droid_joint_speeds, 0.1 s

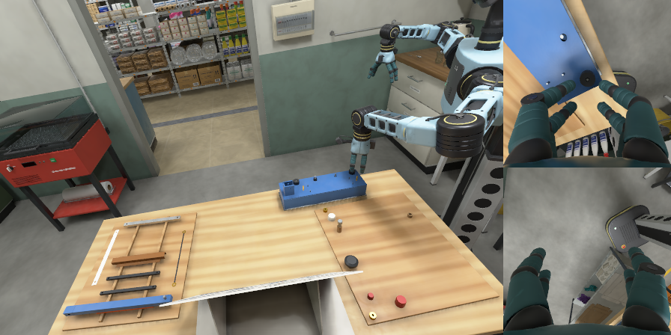R joints 114 87 -100 125 -81 101 69, 362 -340 239, 0 0 -100, -87 50 0, 112, tips 19 -66 131, 19 66 131, -19 66 131, -19 -66 131. L joints 94 75 -106 121 -96 79 -43, 398 299 104, 0 0 -100, 2 -100 0, 31, tips 19 24 131, 19 -24 131, -19 -23 131, -19 24 131. Torso joints 718. Base. Camera 361 1186 770, 41 -69 -60, -90 -41 -14

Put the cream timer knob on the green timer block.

[0.00, 0.00, 0.00, 0.00, 0.00, 0.00, 0.00, 0.00, 0.000, 0.000, 0.000, 0.000, 0.000, 0.000, 0.000, 0.000, 0.000, 0.000, 0.000, 0.000, -0.01, 0.00, 0.01, 0.00, 0.00, 0.00, 0.00, 0.72, 0.000, 0.000, 0.000, 0.000, 0.000, 0.000, 0.000, 0.000, 0.000, 0.000, 0.000, 0.000, 0.000, 0.000, 0.000, 0.00]
